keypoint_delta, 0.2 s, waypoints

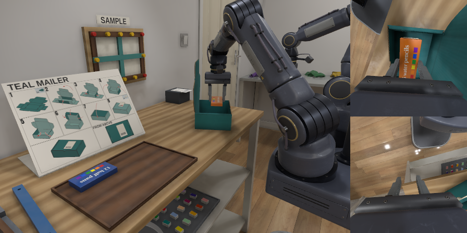R 519 239 1078, 0 100 1, -71 0 -70, 40. L 185 262 1018, 0 100 -1, -98 0 18, 49. Base. Camera 380, -1 32 95, 100 2 0

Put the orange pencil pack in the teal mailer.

R500500500 L500501514504499500495500502 B500500500
